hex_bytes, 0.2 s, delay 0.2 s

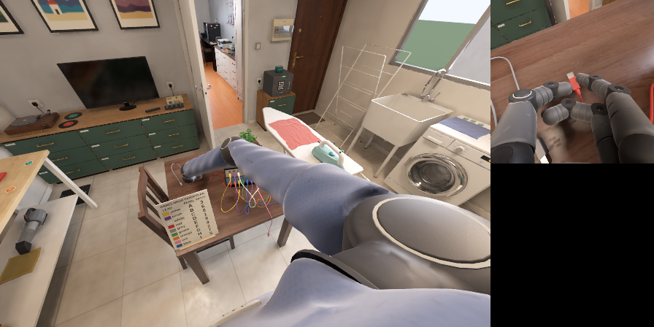R -364 965 911, -7 64 76, 98 18 -6, 0, tips 0 -11 166, 15 15 178, -15 -25 119. Base. Camera 1737, 0 69 72, 100 0 0

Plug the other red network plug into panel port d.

8337FE7C6800800800FFF800800800800800800800800800800800800
